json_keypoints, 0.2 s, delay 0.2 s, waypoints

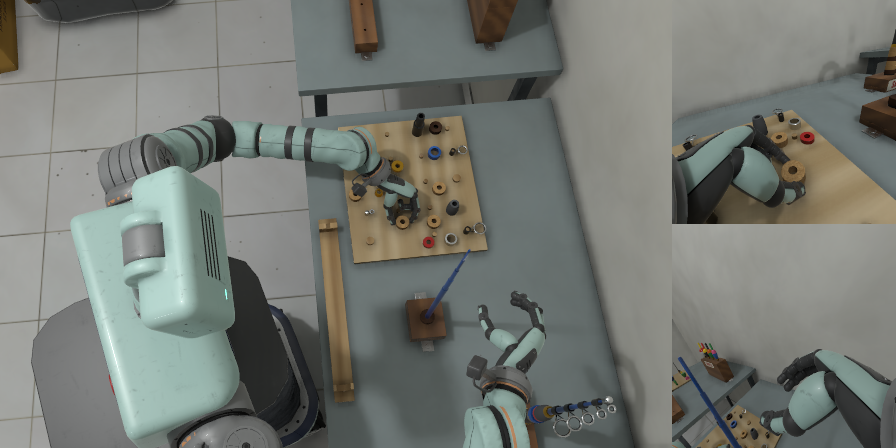R 516 -174 411, 4 87 -50, 100 -5 -1, 38, tips 13 14 104, 18 65 105, 3 65 106. L 531 119 25, -16 -56 -81, -96 28 0, 15, tips 13 -20 105, 13 -58 105, 6 -36 58. Base. Camera 225 -274 1305, 12 32 -94, 93 -37 0
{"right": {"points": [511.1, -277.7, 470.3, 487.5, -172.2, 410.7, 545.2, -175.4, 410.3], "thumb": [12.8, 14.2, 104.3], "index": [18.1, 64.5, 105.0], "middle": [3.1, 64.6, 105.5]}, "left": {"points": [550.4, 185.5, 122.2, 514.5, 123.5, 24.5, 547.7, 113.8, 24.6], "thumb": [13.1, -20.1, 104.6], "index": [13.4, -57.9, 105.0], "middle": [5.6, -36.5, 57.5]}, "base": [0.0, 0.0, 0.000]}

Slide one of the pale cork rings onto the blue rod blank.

{"right": {"points": [511.4, -277.3, 471.0, 487.6, -172.2, 410.7, 545.2, -175.2, 410.3], "thumb": [12.9, 14.0, 104.3], "index": [18.1, 64.6, 105.0]}, "left": {"points": [550.7, 184.5, 152.4, 521.5, 121.5, 54.0, 540.7, 115.9, 53.9], "thumb": [13.2, -24.1, 104.0], "index": [13.7, -54.4, 104.4], "middle": [5.6, -36.5, 57.3]}, "base": [0.0, -0.6, 0.001]}
